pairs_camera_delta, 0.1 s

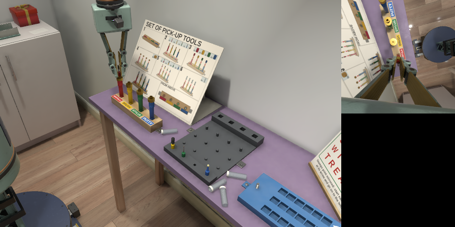R -199 -166 1049, 0 81 59, -94 20 -27, 11. Camera 637, 1 -80 -59

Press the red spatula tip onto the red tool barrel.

position x=+0 y=-3 z=-2 grip=-10
